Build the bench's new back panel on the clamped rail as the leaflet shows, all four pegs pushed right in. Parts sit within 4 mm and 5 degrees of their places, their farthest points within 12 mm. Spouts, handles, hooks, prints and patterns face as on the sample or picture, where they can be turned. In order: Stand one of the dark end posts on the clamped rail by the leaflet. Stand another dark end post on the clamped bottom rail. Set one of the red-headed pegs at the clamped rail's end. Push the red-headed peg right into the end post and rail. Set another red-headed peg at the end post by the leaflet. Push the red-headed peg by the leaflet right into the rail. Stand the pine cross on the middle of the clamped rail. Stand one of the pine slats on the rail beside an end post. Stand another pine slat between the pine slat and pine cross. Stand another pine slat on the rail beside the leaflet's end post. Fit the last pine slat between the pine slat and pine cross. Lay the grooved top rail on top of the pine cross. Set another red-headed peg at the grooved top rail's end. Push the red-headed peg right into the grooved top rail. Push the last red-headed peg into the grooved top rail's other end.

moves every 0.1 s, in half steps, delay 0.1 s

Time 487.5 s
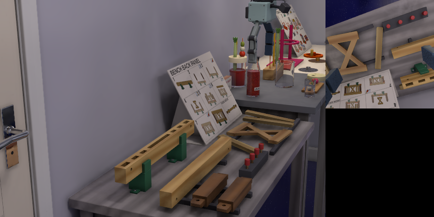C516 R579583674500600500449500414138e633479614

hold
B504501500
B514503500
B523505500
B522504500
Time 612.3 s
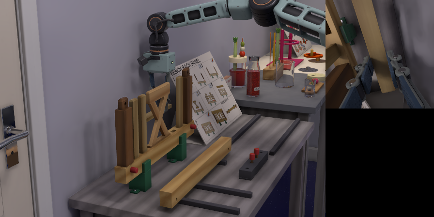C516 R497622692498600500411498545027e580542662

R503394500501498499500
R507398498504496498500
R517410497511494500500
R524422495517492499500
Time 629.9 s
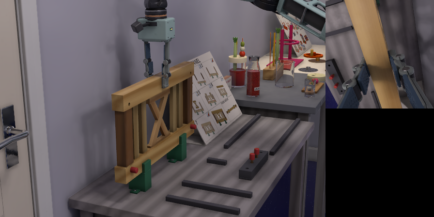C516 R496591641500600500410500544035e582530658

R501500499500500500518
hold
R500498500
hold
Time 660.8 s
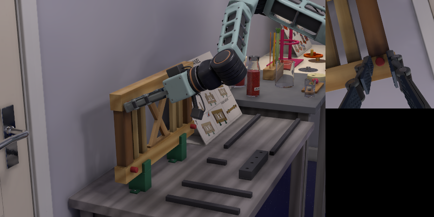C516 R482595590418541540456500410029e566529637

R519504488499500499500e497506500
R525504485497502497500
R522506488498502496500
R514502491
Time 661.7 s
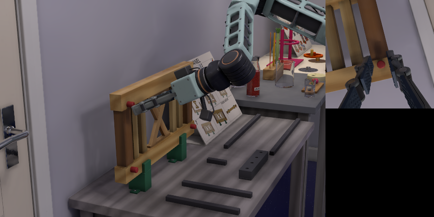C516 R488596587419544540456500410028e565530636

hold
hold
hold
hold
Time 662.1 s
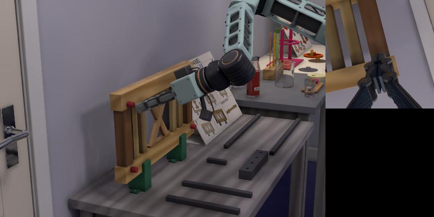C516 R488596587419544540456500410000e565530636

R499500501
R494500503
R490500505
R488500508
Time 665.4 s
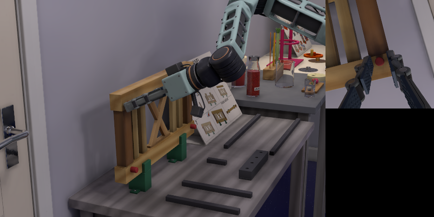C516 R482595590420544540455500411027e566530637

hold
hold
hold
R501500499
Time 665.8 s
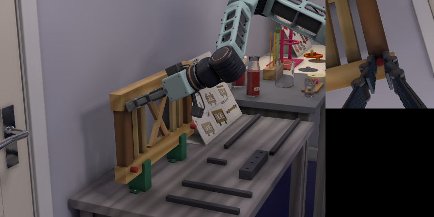C516 R482595590420544540455500411014e566530637

R506500497500498503500
R511500494502498504500
hold
R503500497
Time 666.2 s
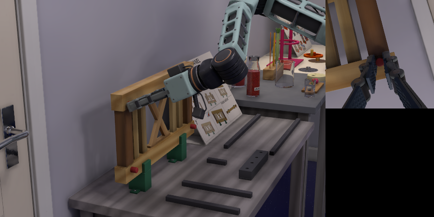C516 R484595589418542540456499410014e566530637

hold
R501500499500500500514
hold
hold
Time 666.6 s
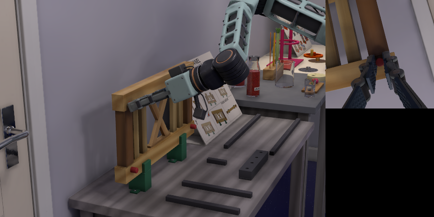C516 R484595589419542540456500410015e566530637

hold
hold
hold
R504500498
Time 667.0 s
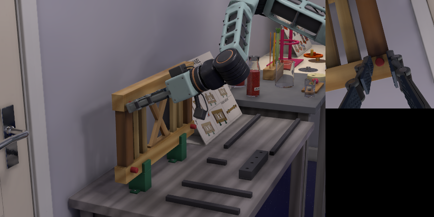C516 R484595589418542540456500410029e566530637

R513500495
R524496489
R531494485501500501531e497498494
R540492480
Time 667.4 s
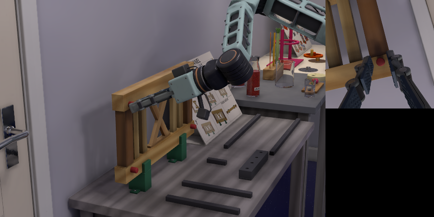C516 R487595588418542540456500410029e566529636

R549490477500500500540
R551484474500500500540
R550484475500500500540e503474479
R542484479500500500540e509460470
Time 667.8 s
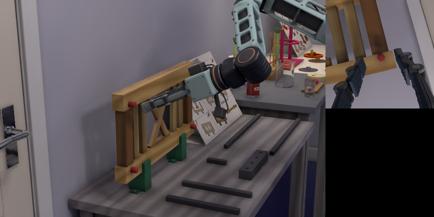C516 R498592582418541539457500410071e566525632

R535486483500502500540e513456468
R522490488500502500540e509470476
R512494492500500500532
hold
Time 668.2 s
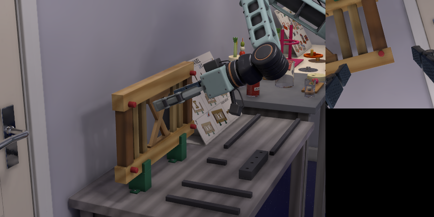C516 R505589579418541540456499410127e568518628

R503500500
hold
hold
hold
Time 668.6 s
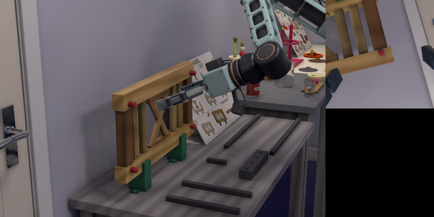C516 R505589579418541539456499410138e568518628

hold
hold
hold
hold
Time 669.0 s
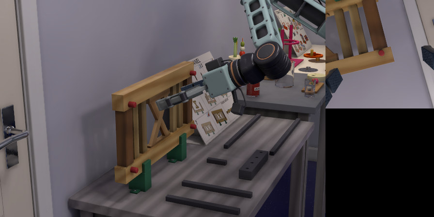C516 R505589579418541539456499410138e568518628

hold
hold
hold
hold
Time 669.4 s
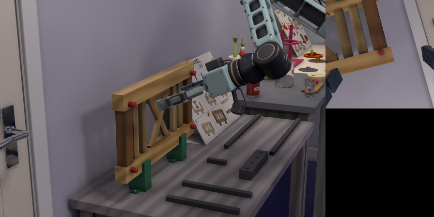C516 R505589579418541539456499410138e568518628

done
